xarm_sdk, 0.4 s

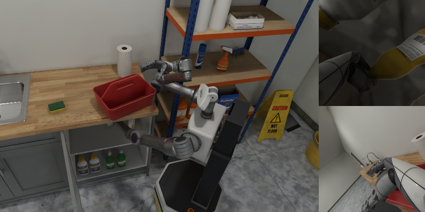R 427 46 728, 19 97 -17, 98 -18 6, 104, tips 9 -10 133, 25 112 135, 7 113 135, -11 113 131. L 791 -186 212, 72 -70 -6, 69 72 -6, 0, tips 17 -39 131, 19 -56 132, 7 -49 67, -11 -47 60. Camera -77 1084 1541, 28 -68 -68, -89 -46 9
right.set_servo_cartesian([426.9, 46.2, 728.0, 161.6, -79.5, 97.6])
right.set_gripper_position(850)
right.move_thumb(8.8, -10.0, 133.1)
right.move_index(24.9, 112.2, 134.9)
right.move_middle(6.5, 112.7, 135.3)
right.move_ring(-11.4, 113.1, 131.4)
left.set_servo_cartesian([791.0, -185.7, 212.2, -136.4, 85.3, 179.5])
left.set_gripper_position(0)
left.move_thumb(16.9, -39.1, 131.2)
left.move_index(19.2, -55.6, 131.7)
left.move_middle(6.7, -49.4, 67.4)
left.move_ring(-10.7, -47.0, 60.3)

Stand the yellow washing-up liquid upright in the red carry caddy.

right.set_servo_cartesian([426.4, 46.3, 728.1, 161.3, -79.4, 98.0])
left.set_servo_cartesian([776.0, -171.5, 222.5, -138.3, 85.3, 171.8])
left.move_thumb(17.9, -63.8, 120.4)
left.move_index(22.2, -36.0, 121.7)
left.move_middle(6.7, -49.0, 68.1)
left.move_ring(-10.7, -47.1, 60.3)
